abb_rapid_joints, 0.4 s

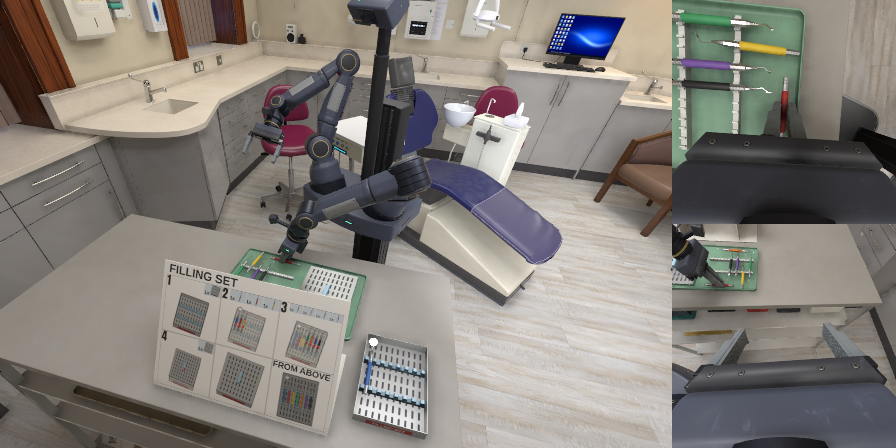R joints 39 -34 -6 141 42 43 75, 297 -303 234, 74 20 -64, 38 -91 15, 110. L joints 14 55 38 101 122 -35 -12, 495 11 21, 15 -38 -91, -93 -36 0, 9. Torso joints 536. Base. Camera 1024 601 758, -65 -47 -60, -61 79 5
T_ROB_R: MoveAbsJ [39.3,-34.1,-6.4,140.6,42.1,43.3,75.1], vmax, fine, tool0;
T_ROB_R: g_MoveTo 110.0;
T_ROB_L: MoveAbsJ [13.8,55.1,38.5,101.1,121.8,-35.0,-12.1], vmax, fine, tool0;
T_ROB_L: g_MoveTo 9.1;
Set_torso [536.0];
Set_base [0.0,0.0,0.0];

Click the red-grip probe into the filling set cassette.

T_ROB_R: MoveAbsJ [39.3,-34.2,-6.4,140.7,42.0,43.3,75.1], vmax, fine, tool0;
T_ROB_L: MoveAbsJ [17.6,47.3,43.3,102.7,127.4,-39.6,-12.0], vmax, fine, tool0;
T_ROB_L: g_MoveTo 0.0;
Set_base [-0.1,0.0,0.0];
